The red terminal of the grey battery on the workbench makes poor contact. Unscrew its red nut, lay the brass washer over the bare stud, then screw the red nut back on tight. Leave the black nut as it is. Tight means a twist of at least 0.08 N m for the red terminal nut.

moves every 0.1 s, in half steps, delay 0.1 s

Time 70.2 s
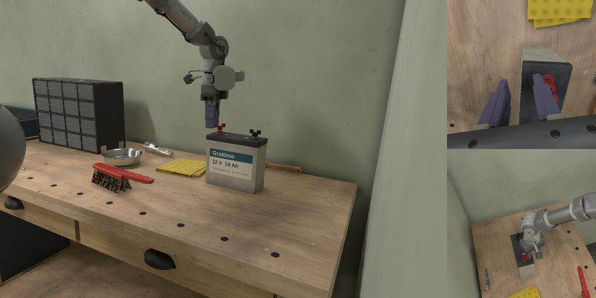C515 R491544488500600500526500597034e432444443

R507500535
R523500528
R541500517
R553500503
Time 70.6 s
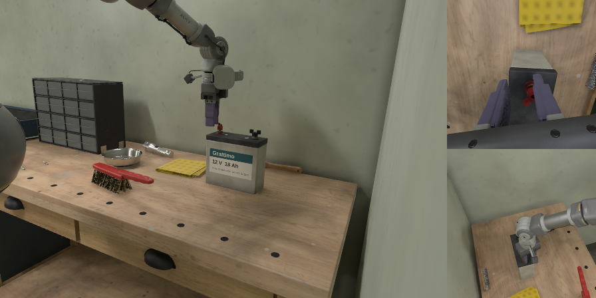C515 R492544494500600500526500597034e432450445

R554502489
R549502476
R534500466
R518498463
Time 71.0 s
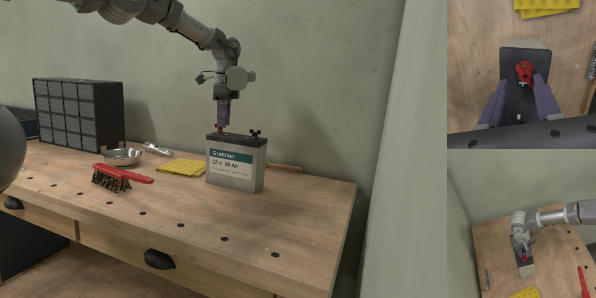C515 R501544492500600500525500597034e438462441

R497500463
R479500469
R460498479
R447496494
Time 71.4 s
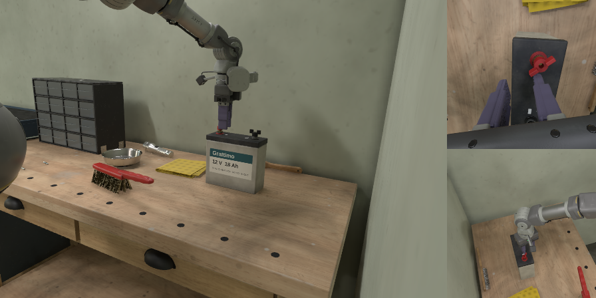C515 R501545486500600501526499597035e438454440

R444496510
R448498521
R463500531
R480500536
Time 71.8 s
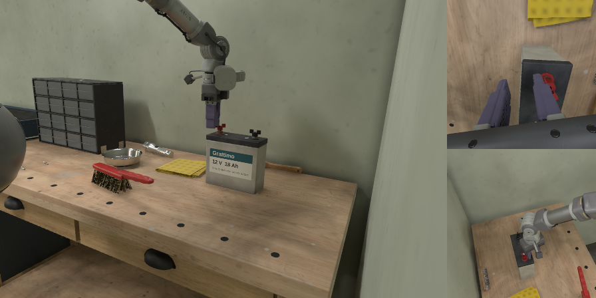C515 R492544487500600500526500597034e432444443

R501500535
R515500531
R517500520
hold
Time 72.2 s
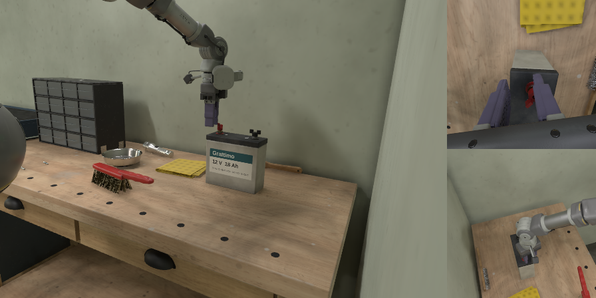C515 R491544494500600500526500597034e432449445

hold
hold
R520500499
R540500500
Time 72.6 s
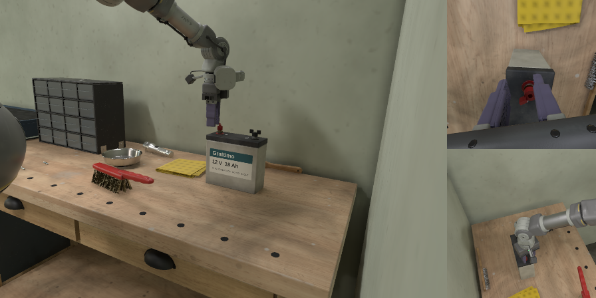C515 R492544495500600500525500597034e432452445

R554500489
R552500479
R540500469
R523500464
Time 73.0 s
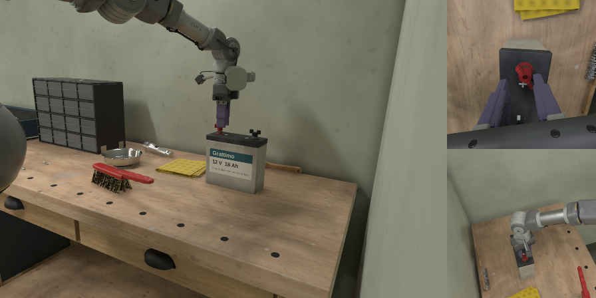C515 R501544492500600500525500597034e437462441

R502500464
R483498467
R464498477
R449496488
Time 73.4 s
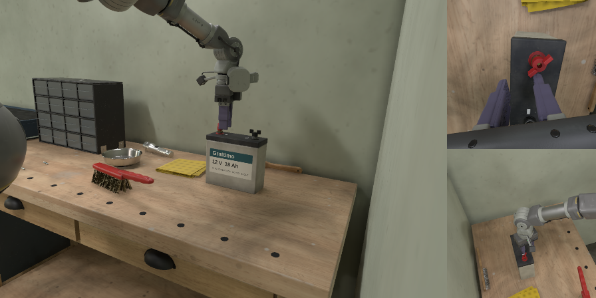C515 R501545487500600501526499597035e438455440

R444498504
R446498517
R458498530
R474498536
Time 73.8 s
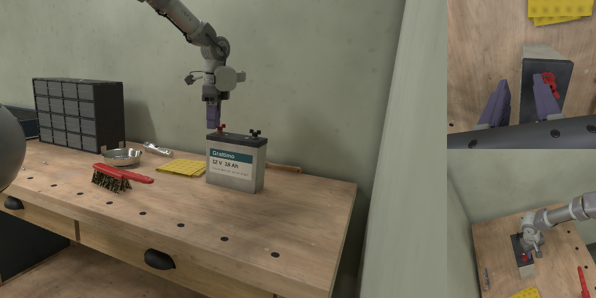C515 R492545487500600500526500597034e433445443

R496500539
R514500533
R534500522
R547500509
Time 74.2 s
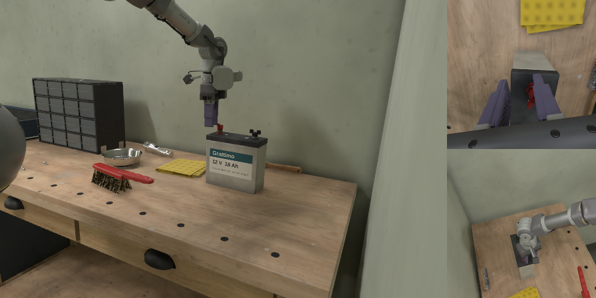C515 R491544494500600500526500597034e431449445

R555500494
R553502482
R543502471
R528500464
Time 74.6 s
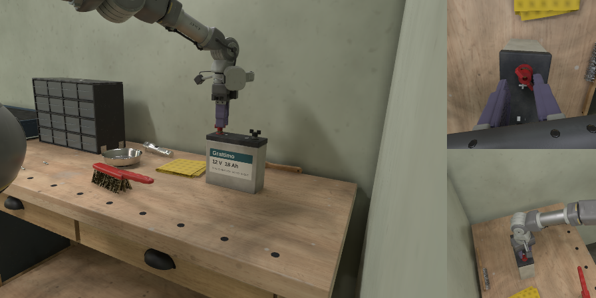C515 R499544493500600500525500597034e437461442

R507498464
R487498465
R466498476
R452498485
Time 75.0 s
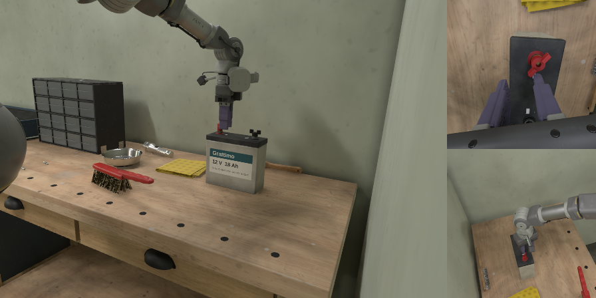C515 R501545487500600501526499597035e438456440

R445498503
R444498516
R454498529
R468498534
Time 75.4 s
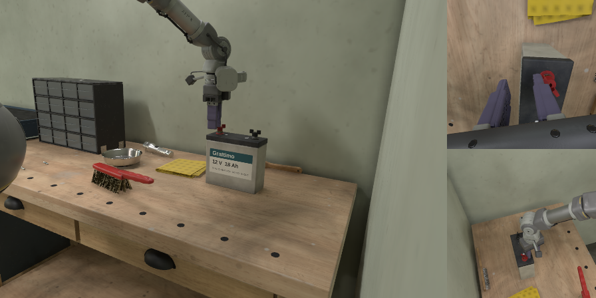C515 R493545487500600501526499597034e433445443

R491498538
R511500533
R530502526
R545502512
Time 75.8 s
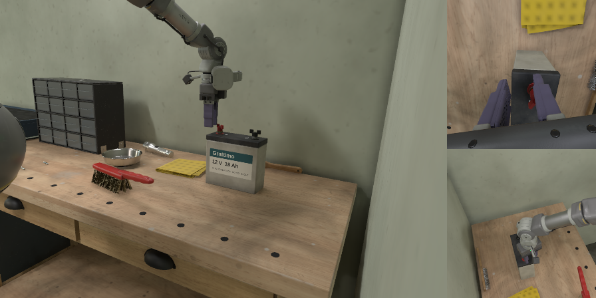C515 R491545494500600500526500597034e431448445

R552500497
R554500483
R548500472
R533502465
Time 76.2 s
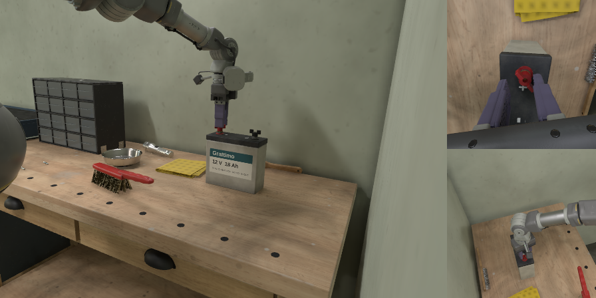C515 R500545493500600500525500597034e437461442

R512500465
R490500465
R474498472
R458498482
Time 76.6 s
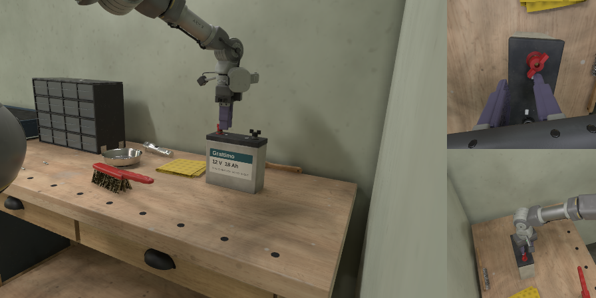C515 R502545487500600501526499597035e439457440

R446496498
R443496511
R449498525
R464500532
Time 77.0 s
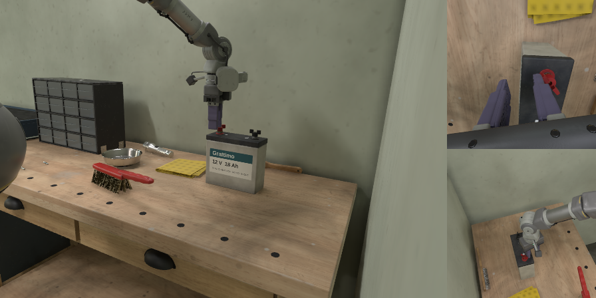C515 R493545487500600501526499597034e434446442

R487500536
R507498535
R526500528
R541500517
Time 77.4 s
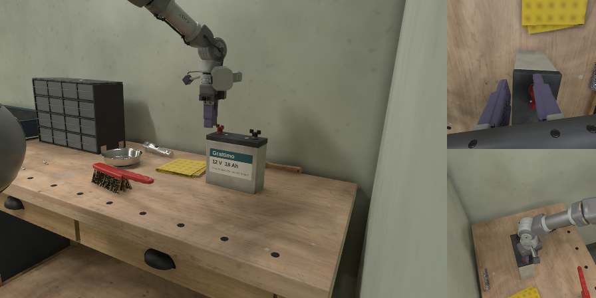C515 R491545493500600500526500597034e431448445

R551502502
R554500489
R549500474
R534500466
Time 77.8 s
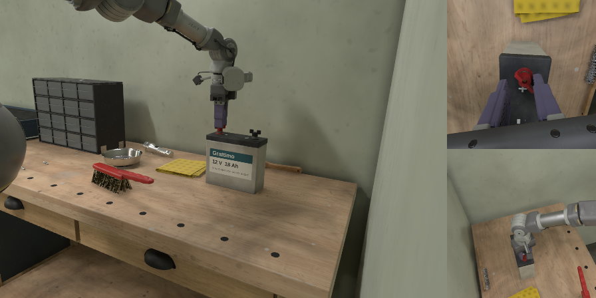C515 R499545494500600500525500597034e436461442

R516500463
R496500465
R478498470
R460498479
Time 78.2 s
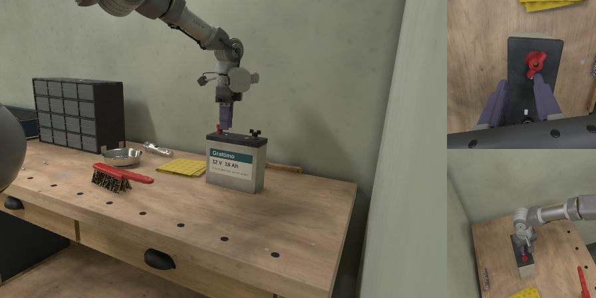C515 R502545487500600500526500597035e439458440

R447498494e469440521
R444496507e464454524
R460488510
R482480508
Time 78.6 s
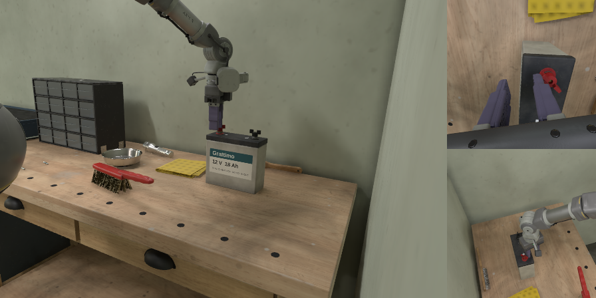C515 R494545486500600501526499597034e434446442

R510480519
R524486534
R529496546
R526504543
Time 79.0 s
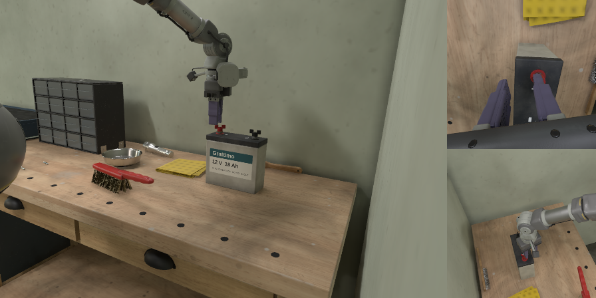C515 R494542490500600500526500597034e433447444

R516506527
hold
R502500501
hold
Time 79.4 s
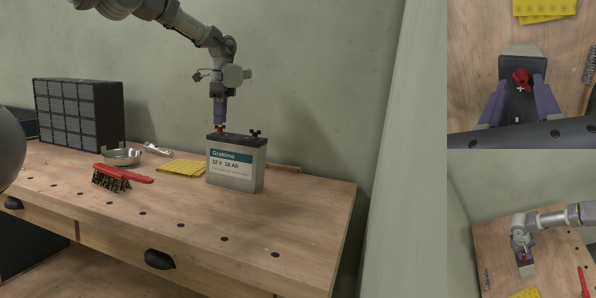C515 R497543495500600500526500597034e435460443

hold
R500512500500492500500
R500524500500482500500
R501532498500476500500
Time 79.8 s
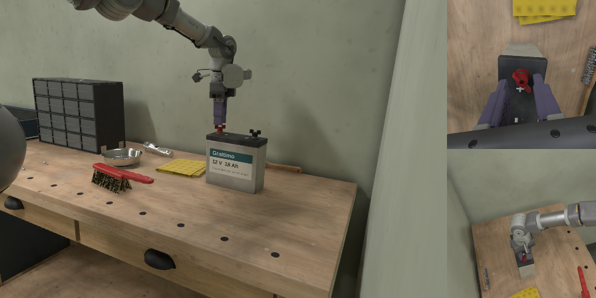C515 R497544495500600500523500597034e436460443

R503528500500476500500
R503516500500484500500
R500506500
R500500500
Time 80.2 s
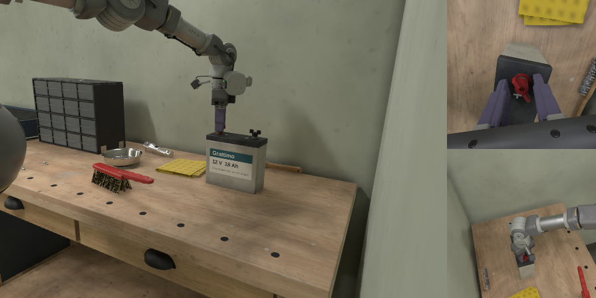C515 R498548496500600500510500599034e437466442

R498500499500500500496
hold
R500500500500500500496
R500500500500500500496
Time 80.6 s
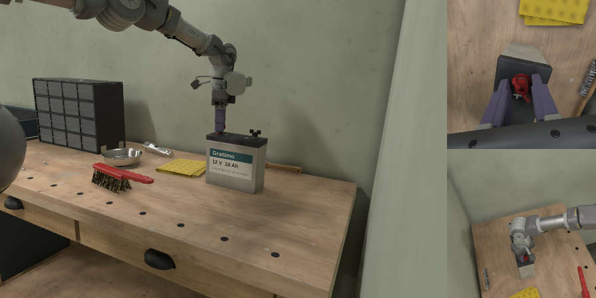C515 R498548495500600500510500600030e437466442

hold
R500498500500500500496
R500498500
R500498500500500500496
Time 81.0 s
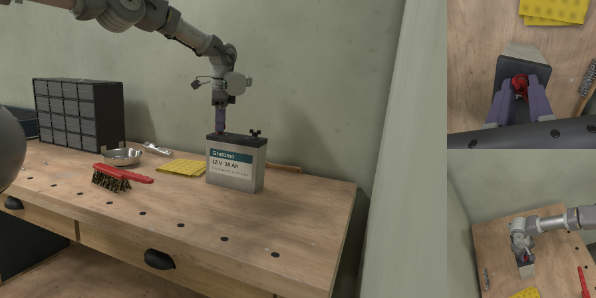C515 R498548496500600500510500600022e437467442

hold
R500498500500500500496
hold
R500498500501500498496
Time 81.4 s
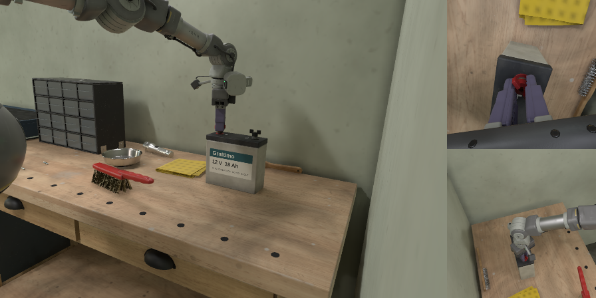C515 R498548495500600500510501600017e437467442

hold
R500498500500500500496
R500498500500506500500
R500498500500532500500
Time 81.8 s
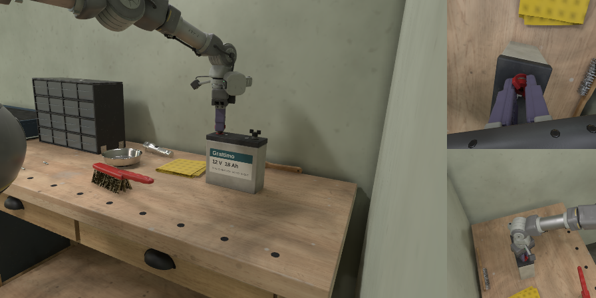C515 R498548495500600500510500600017e437466442

R500498500500562500500
R500498500500582500505
R500498500500588500500
R500498500500588500500
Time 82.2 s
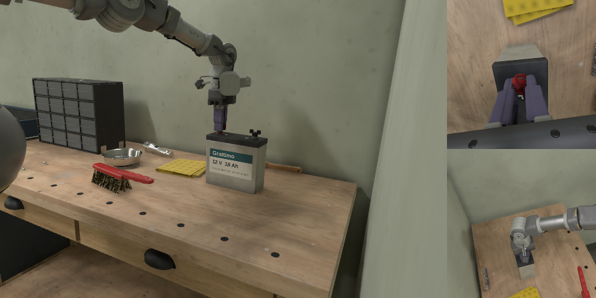C515 R498548495500600500546500589017e436467442

R500498500500590500500
R500498500500590500500
R500498500500590500500
R500498500500588500500
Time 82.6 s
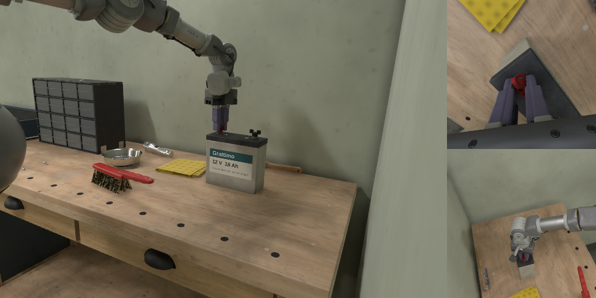C515 R498548495500600500587500550017e436467443

R500498500500584500500
R500498500500558500500
R500498500500530500505
R500498500500514500505
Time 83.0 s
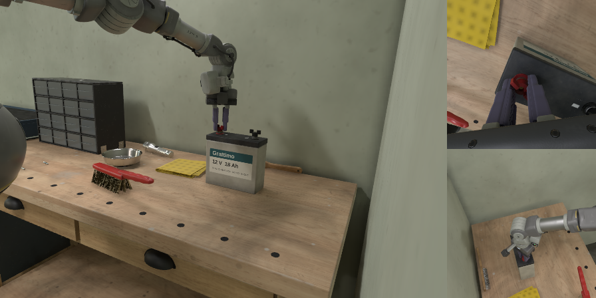C515 R498548495500600500600500510021e436467443

hold
R500498500500508500505
R499498502500504500505
hold
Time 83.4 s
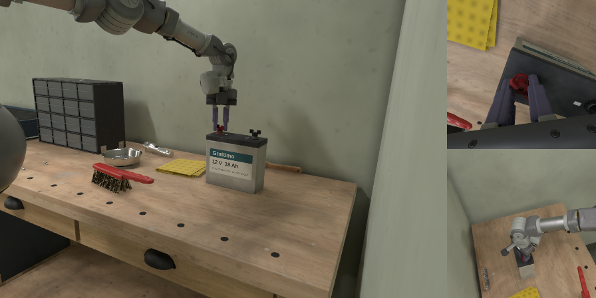C515 R498548495500600499600500506023e436468443

hold
R499498502501502498538
hold
R498500499500502500500
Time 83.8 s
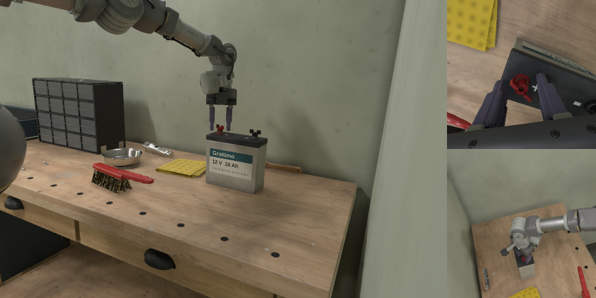C515 R498548496500600500600500506054e436467443

hold
R501498498
R500480500
R498458499
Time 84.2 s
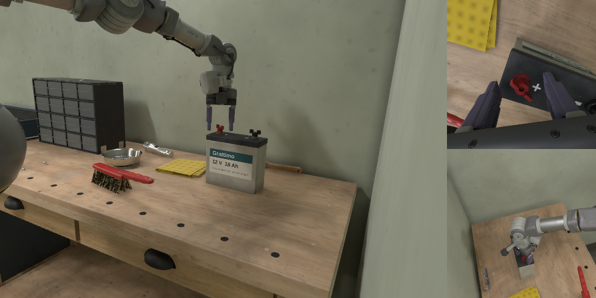C515 R498548496500600500600500505061e435467443

R494434495
R489420491
R483416486
R480422480
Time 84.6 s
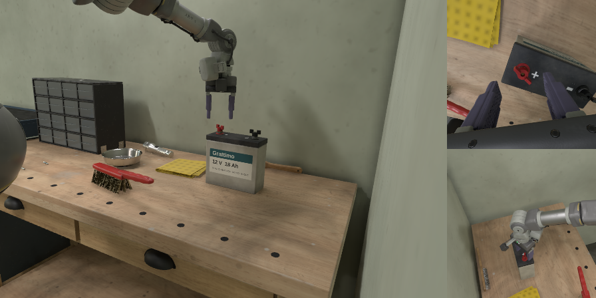C515 R497539495500600500600500505061e433456445

R480436480
R483450483
R488470490
hold
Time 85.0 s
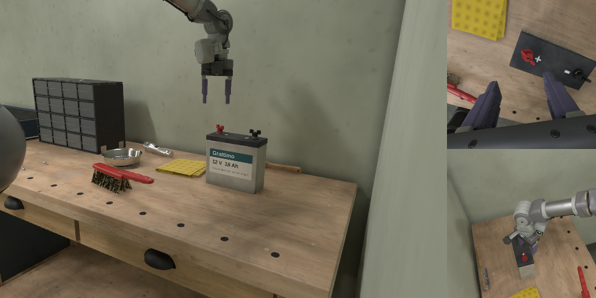C515 R494525491500600500600500505061e429440445

hold
hold
hold
hold
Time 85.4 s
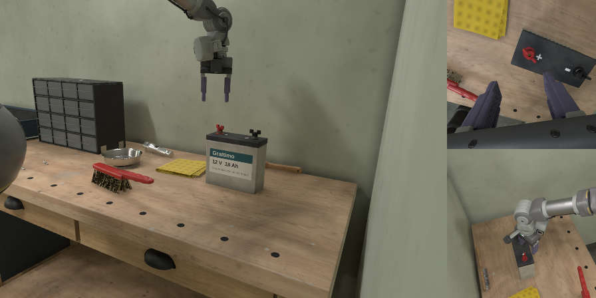C515 R493525491500600500600500505061e428439445

hold
hold
hold
hold
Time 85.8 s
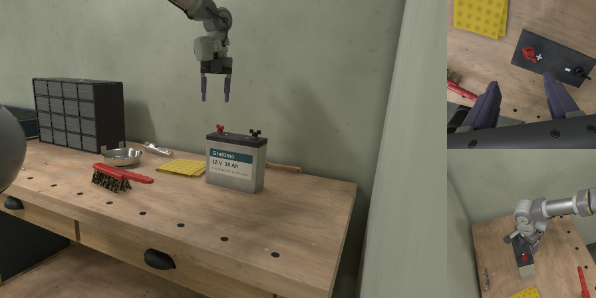C515 R493525491500600500600500505061e428439445

hold
hold
